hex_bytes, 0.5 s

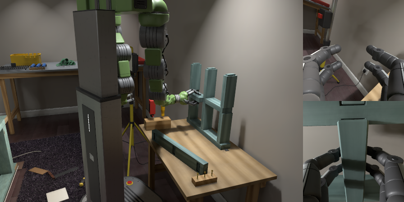R 333 489 1583, 95 0 31, 0 100 0, 28, tips 18 -21 146, 18 23 146, -18 23 146, -18 -21 146. L -172 531 1690, 42 6 90, 86 -33 -38, 46, tips 18 31 147, 18 -31 146, -18 -31 146, -18 31 147. Base. Camera 743, 0 31 95, 100 -1 0

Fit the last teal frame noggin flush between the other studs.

80780499F800800800E4680075385A7FA8E68AD7FA8F38A07FA71F89A800800800800800800A1D800800800800800800800800800800800800800800800
